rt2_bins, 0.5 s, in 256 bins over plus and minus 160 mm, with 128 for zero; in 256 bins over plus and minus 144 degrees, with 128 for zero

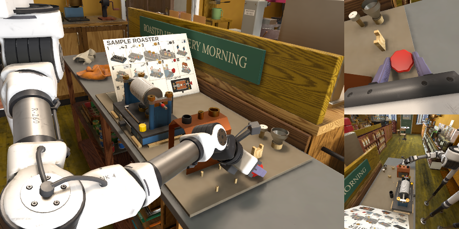R 762 -98 40, 74 21 -64, 29 -96 1, 51. Base. Camera 395 -601 494, 22 86 -46, 97 -24 2

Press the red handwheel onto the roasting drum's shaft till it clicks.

0 121 126 171 128 128 128 160 128 128 128
